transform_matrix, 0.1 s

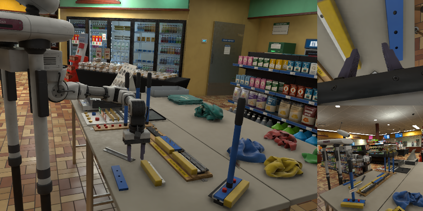R 432 -353 93, 1 0 -100, -88 47 -1, 47. Base. Camera -286 -1088 583, 73 64 -24, 66 -74 6
matrix: -0.473 -0.881 0.006 0.432 -0.881 0.473 -0.002 -0.353 -0.001 -0.006 -1.000 0.093; gripper: 0.047
base: 0.000 0.000 0.000

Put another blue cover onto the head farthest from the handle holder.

matrix: -0.479 -0.878 0.001 0.388 -0.878 0.479 0.005 -0.330 -0.005 0.002 -1.000 0.088
